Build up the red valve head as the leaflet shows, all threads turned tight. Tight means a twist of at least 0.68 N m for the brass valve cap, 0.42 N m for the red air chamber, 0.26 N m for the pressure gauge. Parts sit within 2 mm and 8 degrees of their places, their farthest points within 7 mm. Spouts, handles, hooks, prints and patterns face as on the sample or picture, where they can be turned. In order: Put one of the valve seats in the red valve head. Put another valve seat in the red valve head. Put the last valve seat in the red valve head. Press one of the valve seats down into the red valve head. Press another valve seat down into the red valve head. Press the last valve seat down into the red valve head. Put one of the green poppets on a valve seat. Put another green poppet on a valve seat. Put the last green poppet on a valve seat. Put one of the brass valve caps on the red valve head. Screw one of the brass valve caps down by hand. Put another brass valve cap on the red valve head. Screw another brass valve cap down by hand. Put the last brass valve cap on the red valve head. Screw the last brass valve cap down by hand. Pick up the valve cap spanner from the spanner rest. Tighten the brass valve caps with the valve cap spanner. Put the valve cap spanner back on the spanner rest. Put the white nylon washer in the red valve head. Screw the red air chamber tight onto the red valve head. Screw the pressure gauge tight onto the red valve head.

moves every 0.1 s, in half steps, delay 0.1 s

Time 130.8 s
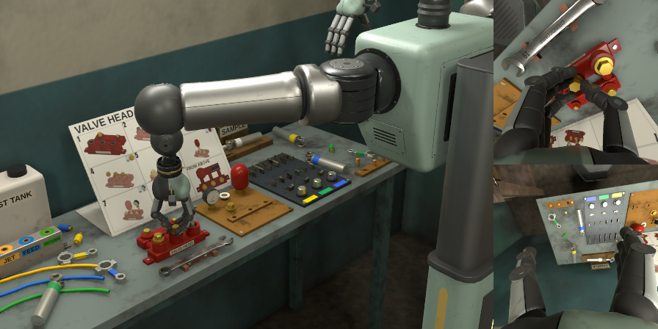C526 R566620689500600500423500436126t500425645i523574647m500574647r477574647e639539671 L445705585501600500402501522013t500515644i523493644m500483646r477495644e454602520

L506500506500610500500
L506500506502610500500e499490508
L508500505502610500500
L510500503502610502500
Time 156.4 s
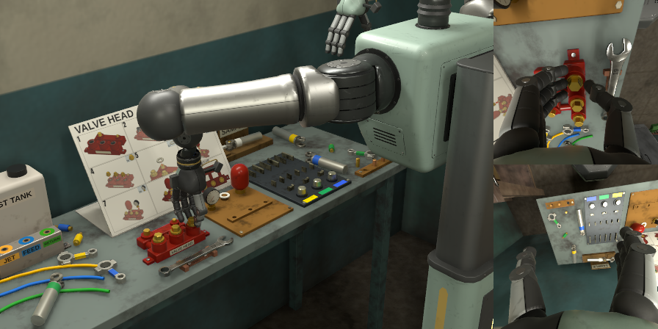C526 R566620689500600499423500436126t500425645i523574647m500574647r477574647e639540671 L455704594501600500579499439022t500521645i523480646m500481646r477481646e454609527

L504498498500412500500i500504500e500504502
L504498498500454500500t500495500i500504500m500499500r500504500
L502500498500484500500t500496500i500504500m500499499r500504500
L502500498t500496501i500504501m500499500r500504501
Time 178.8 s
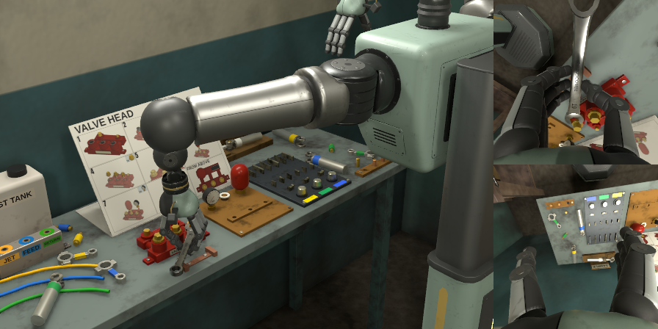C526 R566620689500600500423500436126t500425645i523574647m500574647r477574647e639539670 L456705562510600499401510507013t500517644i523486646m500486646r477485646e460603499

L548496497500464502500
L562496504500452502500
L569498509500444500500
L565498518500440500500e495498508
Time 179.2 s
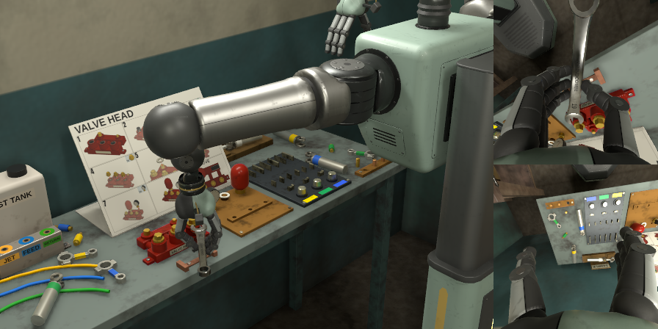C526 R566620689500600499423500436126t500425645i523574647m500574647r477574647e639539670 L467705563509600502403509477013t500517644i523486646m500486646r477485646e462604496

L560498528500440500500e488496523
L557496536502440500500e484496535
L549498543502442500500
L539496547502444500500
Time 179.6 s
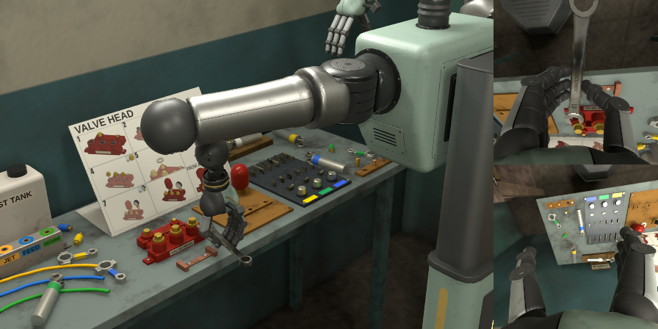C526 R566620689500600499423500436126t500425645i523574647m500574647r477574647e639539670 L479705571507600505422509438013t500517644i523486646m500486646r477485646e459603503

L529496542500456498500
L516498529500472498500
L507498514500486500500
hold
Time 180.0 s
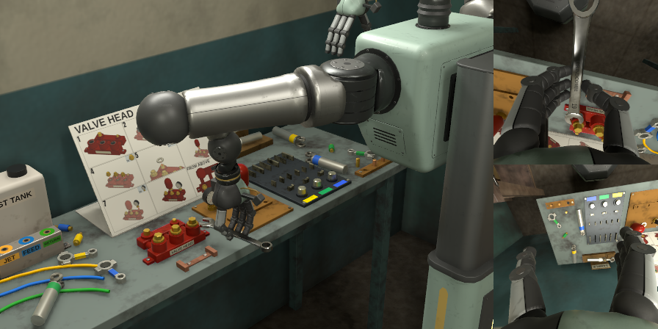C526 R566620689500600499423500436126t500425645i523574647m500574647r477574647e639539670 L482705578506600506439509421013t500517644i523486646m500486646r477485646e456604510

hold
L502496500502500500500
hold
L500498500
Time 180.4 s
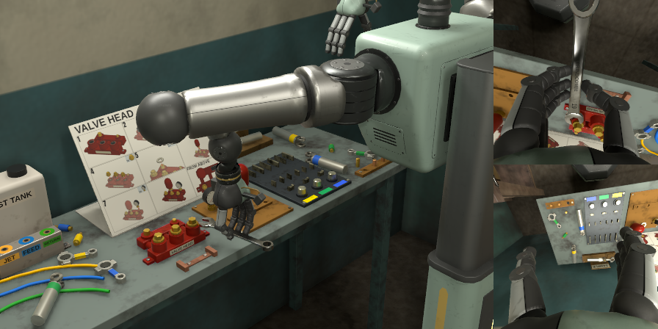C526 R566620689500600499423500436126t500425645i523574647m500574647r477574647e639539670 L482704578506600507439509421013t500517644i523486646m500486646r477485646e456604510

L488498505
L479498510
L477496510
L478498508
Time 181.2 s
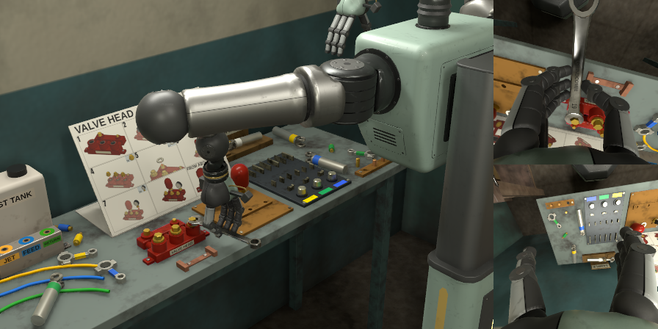C526 R566620689500600499423500436126t500425645i523574647m500574647r477574647e639539670 L475705581506600507439509421013t500517644i523486646m500486646r477485646e456603511

hold
hold
L498498494500508502500
L493498488500518502500
L491496485500522500500
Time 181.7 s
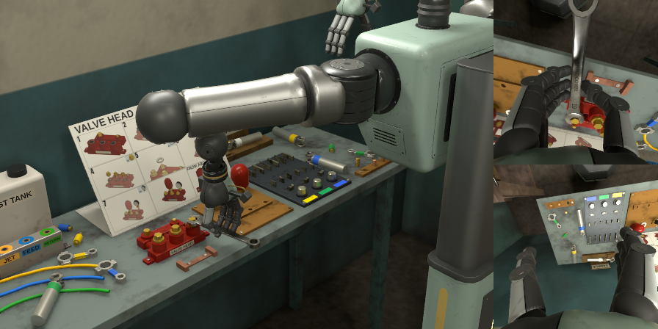C526 R566620689500600499423500436126t500425645i523574647m500574647r477574647e639539670 L474705580506600507435509425013t500516644i523485647m500485646r477486646e456603510

L489496485498520500500
L491498487498512500500t500483492i500514494r500510496
hold
hold
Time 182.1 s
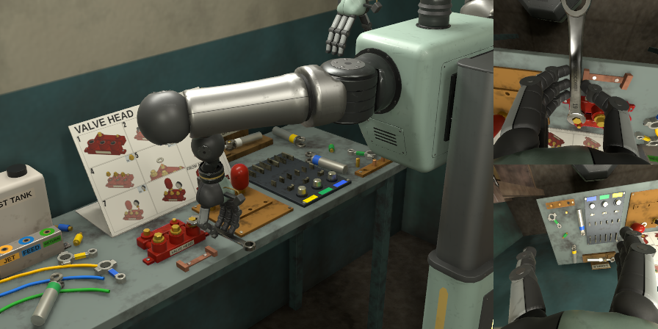C526 R567620689500600499423500436126t500425645i523574647m500574647r477574647e639539670 L473705579507600506428510431013t500516644i523483647m500485646r477486646e457603509

hold
L493498490500504502500
L493498488500508502500
L493498490
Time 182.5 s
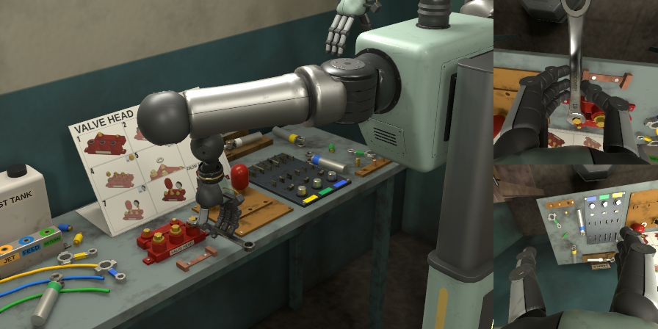C526 R567620689500600499423500436126t500425645i523574647m500574647r477574647e639539670 L473705578507600506427510433013t500515644i523483647m500485647r477485646e457603508

Lt500484493i500516494
L495498492
hold
L498498494498498500500
L504498500498488500500e495494512
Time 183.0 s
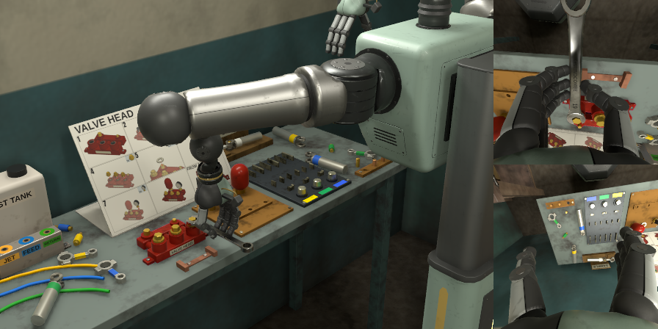C526 R567620689500600499423500436126t500425645i523574647m500574647r477574647e639539670 L472705578507600506426510434013t500515644i523483647m500484647r477485646e457603508

L511498507500478502500
L512498505500482502500
L512498499
L516496495t500482492i500512495
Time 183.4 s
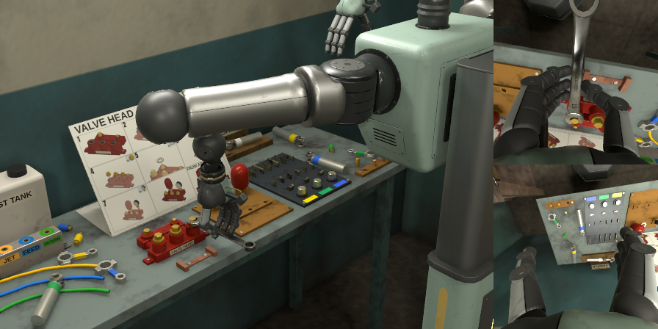C526 R566620689500600499423500436126t500425645i523574647m500574647r477574647e639539670 L474705579506600506434509425013t500517644i523486646m500486646r477485646e456603510

L523496490
L529498486
L535498484500498500500
L529496486500490500500
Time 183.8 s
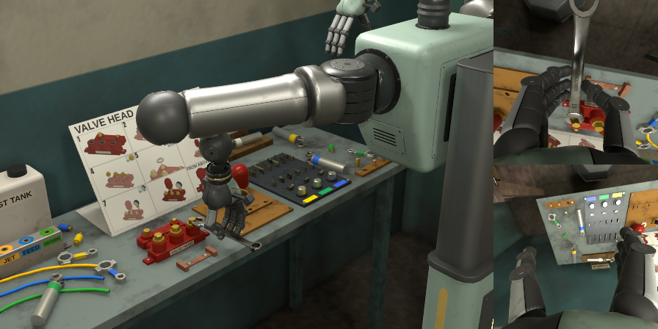C526 R566620689500600499423500436126t500425645i523574647m500574647r477574647e639539670 L480705576506600506435509425013t500517644i523486646m500486646r477485646e457604508

L519496491500478500500
L512498499500464500500
L503498508500452500500
L489498521500450500500
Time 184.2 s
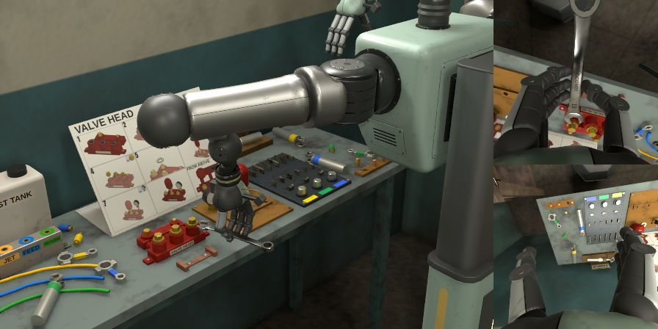C526 R566620689500600499423500436126t500425645i523574647m500574647r477574647e639539670 L482705576504600507456509411013t500517644i523486646m500486646r477485646e457604508

L480498529502456500500e492490527
L480496529502468500500e494492526
L485496521500480500500
L493496511500490500500
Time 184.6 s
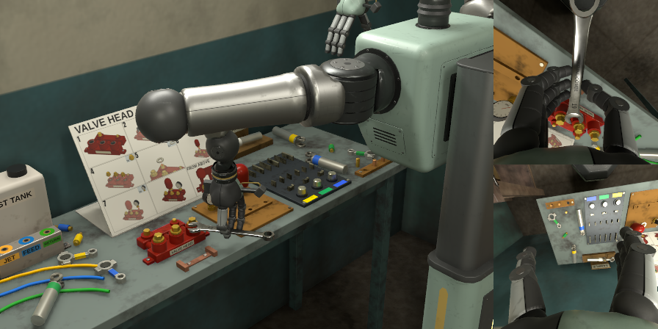C526 R566620689500600499423500436126t500425645i523574647m500574647r477574647e639539670 L478705582503600508479509403013t500517644i523486646m500486646r477485646e456603513

L498496502
hold
hold
L490498499
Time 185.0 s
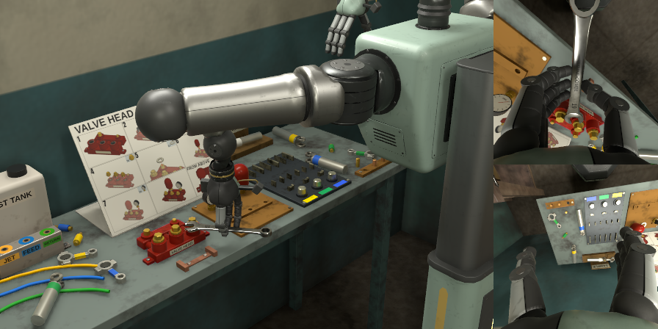C526 R566620689500600499423500436126t500425645i523574647m500574647r477574647e639539670 L477705582503600509480509402013t500517644i523486646m500486646r477485646e456603513

L476498498500498500500
L474496496
L478496496
L480496497
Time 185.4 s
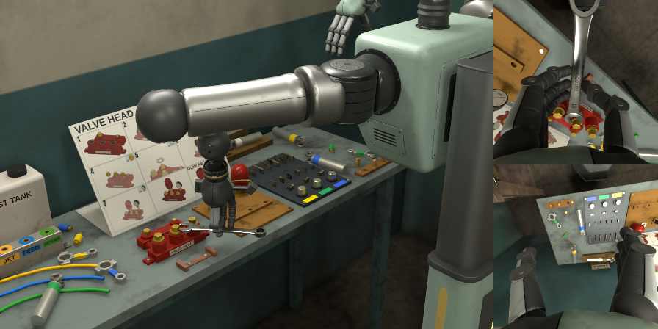C526 R566620689500600499423500436126t500425645i523574647m500574647r477574647e639539670 L472705582503600509481509402013t500517644i523486646m500486646r477485646e456603511

L482498497
L490498499
hold
hold
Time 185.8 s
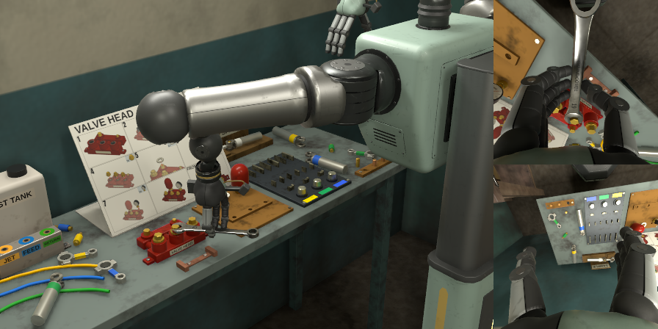C526 R566620689500600499423500436126t500425645i523574647m500574647r477574647e639539670 L469705582503600509481509402013t500517644i523486646m500486646r477485646e456603510

L502496498
L502496498500502502500
L499496488500512502500
L498498478500526500500
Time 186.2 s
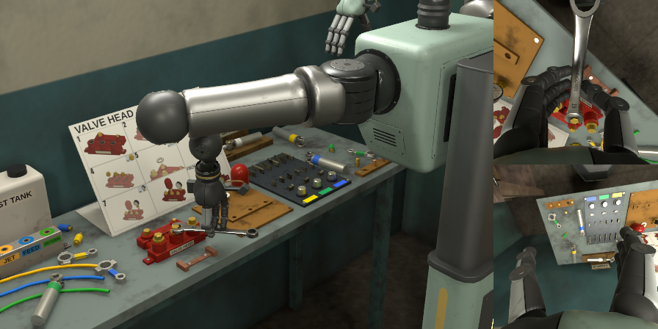C526 R566620689500600499423500436126t500425645i523574647m500574647r477574647e639539670 L469705581502600509477509403013t500517644i523486646m500486646r477485646e457603509

L496498474500532500500
L494498472498532500500
L492496472498532500500
L490496475500532500500
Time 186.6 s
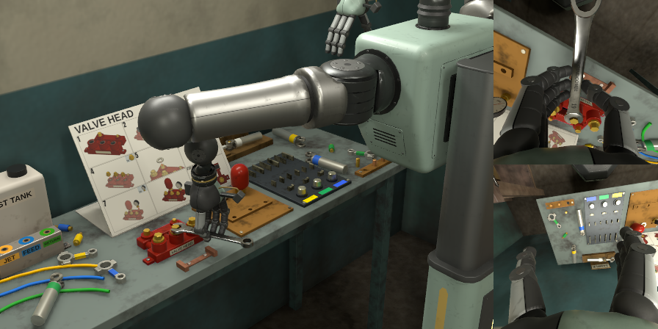C526 R566620689500600499423500436126t500425645i523574647m500574647r477574647e639539670 L467705574505600507452509413013t500517644i523486646m500486646r477485646e459603504

L488498477500532500500
L489498479500530500500
L493498486500518500500
hold
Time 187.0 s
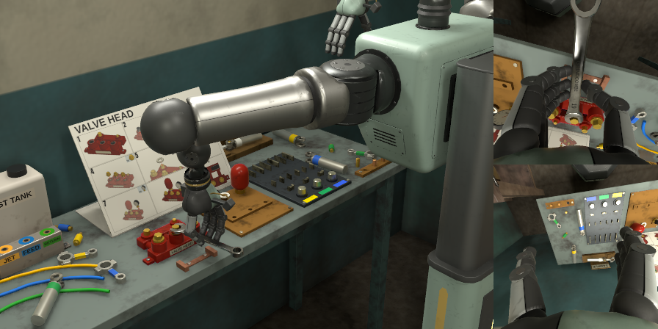C526 R566620689500600499423500436126t500425645i523574647m500574647r477574647e639539670 L465705571506600507438509422013t500517644i523486646m500486646r477485646e460604500

hold
hold
L497496492500508500500
L493496486500518500500
L491496487500520502500
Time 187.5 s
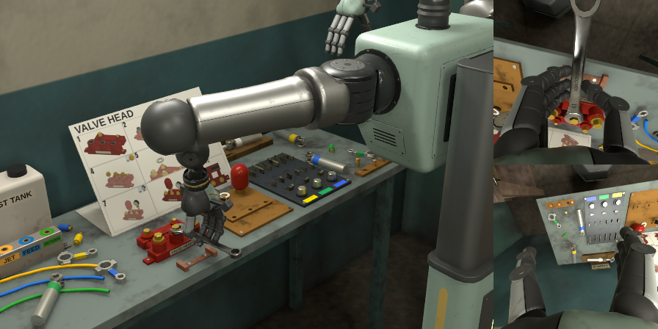C526 R566620689500600499423500436126t500425645i523574647m500574647r477574647e639539670 L464705570507600506433509426013t500517644i523486646m500486646r477485646e461604499

L491498489500518502500
L495498492500512500500
hold
hold
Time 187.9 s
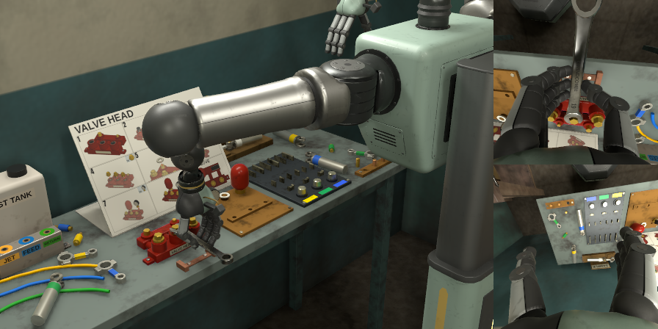C526 R566620689500600499423500436126t500425645i523574647m500574647r477574647e639539670 L462705568507600506426509433013t500517644i523486646m500486646r477485646e461604498

hold
L495496492500512500500
L489496487500522500500
L491496491500516500500
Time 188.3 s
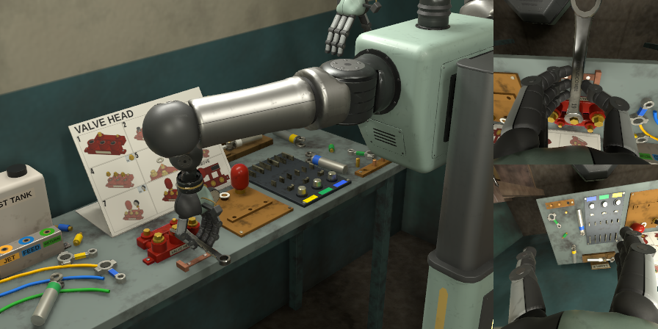C526 R566620689500600499423500436126t500425645i523574647m500574647r477574647e639539670 L461705566508600505420510440013t500517644i523486646m500486646r477485646e461604497

hold
hold
hold
L506498502500496502500t500481491i500511495m500511496
L508498503500492502500
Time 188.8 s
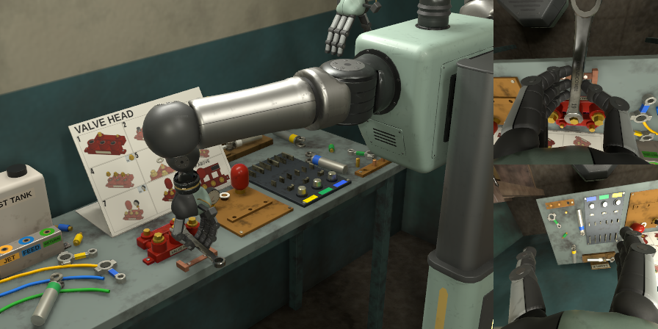C526 R566620689500600499423500436126t500425645i523574647m500574647r477574647e639539670 L460705566508600505420509441013t500517644i523486646m500486646r477485646e461604497

L508496501500494500500
L510496497
L515496491
L521498485
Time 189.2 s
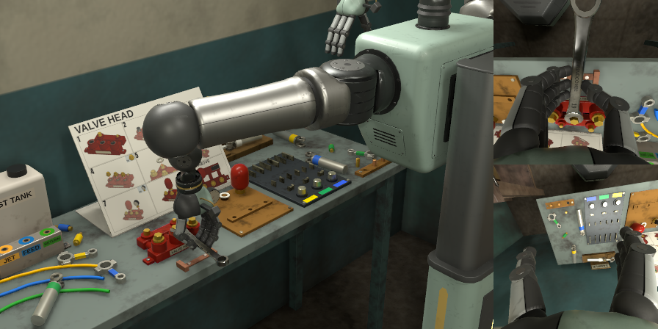C526 R566620689500600499423500436126t500425645i523574647m500574647r477574647e639539670 L462705567507600505422509438013t500517644i523486646m500486646r477485646e462604496

L527498480
L531496478
L527496478
L519496485
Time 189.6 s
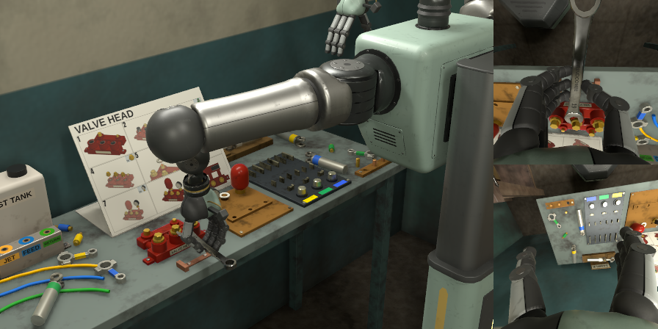C526 R566620689500600499423500436126t500425645i523574647m500574647r477574647e639539670 L468705562507600505422509438013t500517644i523486646m500486646r477485646e464604491

L506498496
L496498506
L497498508
L500496504
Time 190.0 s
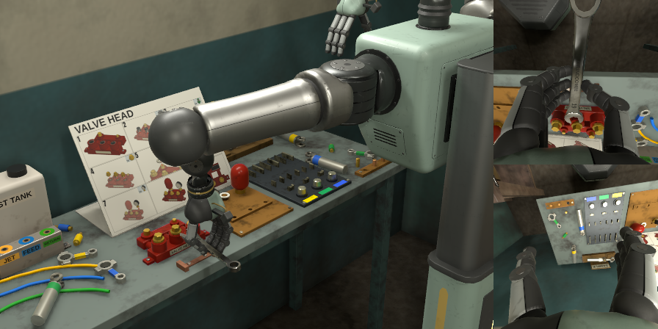C526 R566620689500600499423500436126t500425645i523574647m500574647r477574647e639539670 L468705562508600505422509438013t500517644i523486646m500486646r477485646e464604492

hold
hold
hold
hold
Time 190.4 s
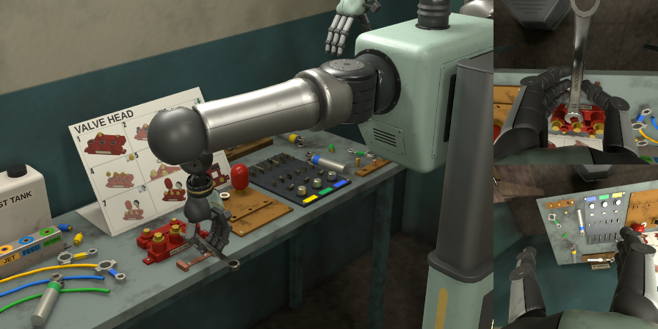C526 R566620689500600500423500436126t500425645i523574647m500574647r477574647e639539670 L468705562508600505422509438013t500517644i523486646m500486646r477485646e464604492

L491498509
L481496517e486492523
L479496517e486490523
L481496515
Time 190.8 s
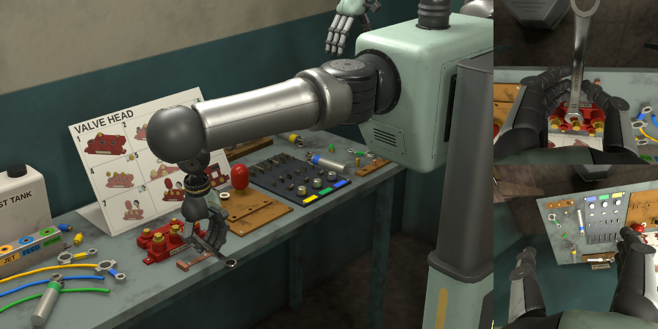C526 R566620689500600500423500436126t500425645i523574647m500574647r477574647e639539670 L465704564508600505422509438013t500517644i523486646m500486646r477485646e462603495

L485496513
L487496513
L492496507
hold
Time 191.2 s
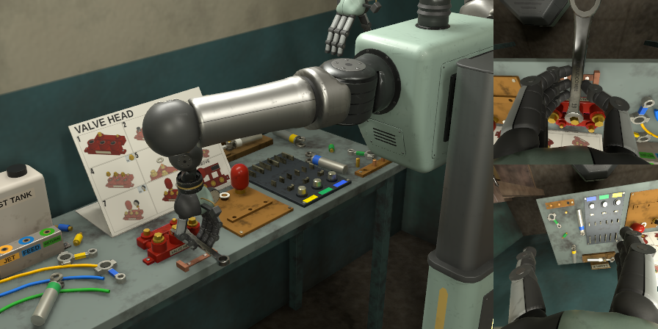C526 R566620689500600499423500436126t500425645i523574647m500574647r477574647e639539670 L461705567508600505422509438013t500517644i523486646m500486646r477485646e461603498

hold
Li500510496r500510497
L502498500
L498498496500508500500
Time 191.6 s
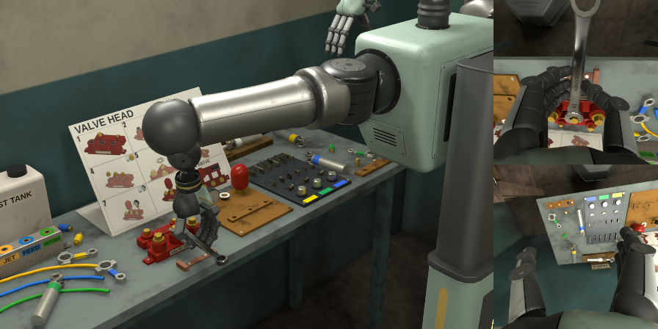C526 R566620689500600499423500436126t500425645i523574647m500574647r477574647e639539670 L461704567508600505422509438013t500517644i523486646m500486646r477485647e461603498

L491498491500516500500
L487496489500520500500
L489496489500520500500
L493496492500512502500
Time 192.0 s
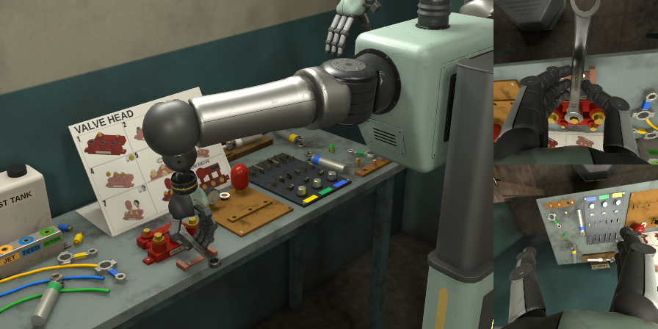C526 R566620689500600499423500436126t500425645i523574647m500574647r477574647e639539670 L458705565509600505414510449013t500516644i523486646m500486646r477485647e462603497

L500498498500504502500
hold
hold
L496496496500508500500
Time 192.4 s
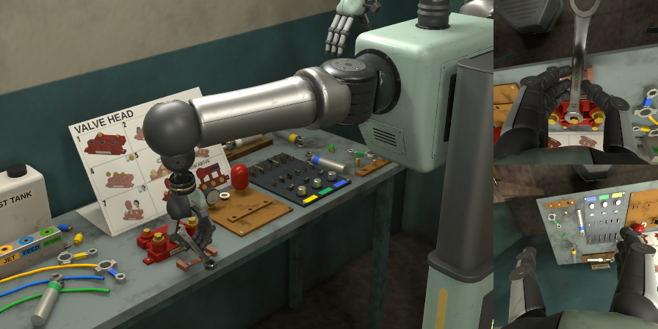C526 R566620689500600499423500436126t500425645i523574647m500574647r477574647e639539670 L458705565508600504413509452013t500516644i523486646m500486646r477485647e462603497

L489496493500516500500
L487496491500520500500
L489496493500518500500
L494496496500510500500r500511496
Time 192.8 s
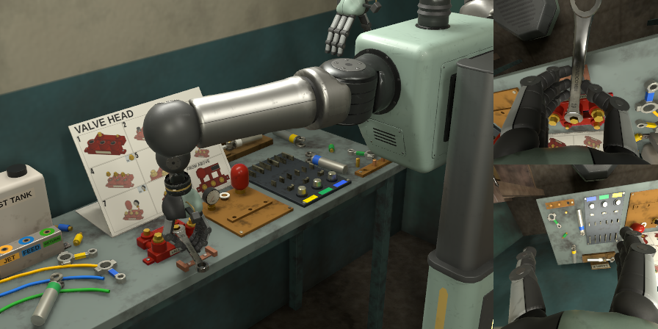C526 R566620689500600499423500436126t500425645i523574647m500574647r477574647e639539670 L455705563509600504408510463013t500516644i523486646m500486646r477485647e462603496

hold
hold
hold
L496498496500510500500
L490498495500518500500
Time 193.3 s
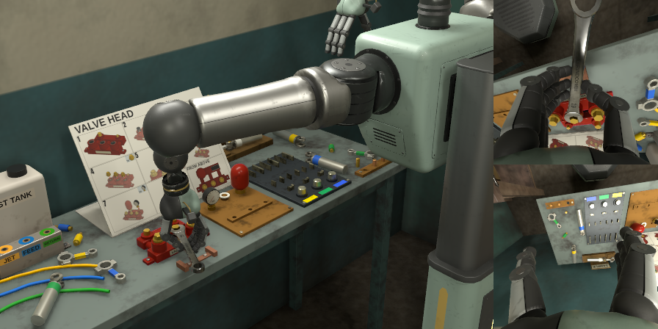C526 R566620689500600499423500436126t500425645i523574647m500574647r477574647e639539670 L454705563509600503406510467013t500516644i523486646m500486646r477485647e462603497

L486496495500520500500
L488496495500520500500
L494496496
L500496498500504502500
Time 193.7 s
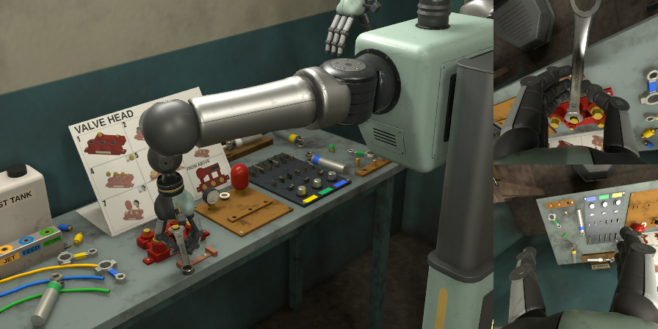C526 R566620689500600499423500436126t500425645i523574647m500574647r477574647e639539670 L451705562510600502403510479013t500516644i523486646m500486646r477485647e461603497

hold
hold
L496498498500508500500
L488498497500516500500
